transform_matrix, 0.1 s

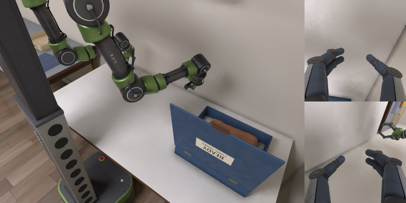R 574 -277 271, 19 74 -64, -27 67 69, 49, tips 0 -34 145, 12 33 147, -12 32 147. L 541 169 175, -3 -1 -100, 97 24 -3, 53, tips 0 36 145, 12 -34 146, -12 -35 146. Base. Camera -229 -797 965, 53 51 -67, 70 -71 2
right matrix: -0.944 -0.271 0.190 0.574 -0.044 0.670 0.741 -0.277 -0.328 0.691 -0.644 0.271; gripper: 0.049; thumb: 0.000 -0.034 0.145; index: 0.012 0.033 0.147; middle: -0.012 0.032 0.147
left matrix: -0.238 0.971 -0.031 0.541 0.971 0.238 -0.005 0.169 0.002 -0.031 -1.000 0.175; gripper: 0.053; thumb: 0.000 0.036 0.145; index: 0.012 -0.034 0.146; middle: -0.012 -0.035 0.146
base: 0.000 0.000 0.000

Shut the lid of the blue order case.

right matrix: -0.924 -0.186 0.334 0.562 0.143 0.640 0.755 -0.291 -0.354 0.745 -0.565 0.295; middle: -0.012 0.033 0.147
left matrix: -0.251 0.968 -0.001 0.537 0.968 0.251 -0.001 0.179 -0.001 -0.001 -1.000 0.174; index: 0.012 -0.035 0.146
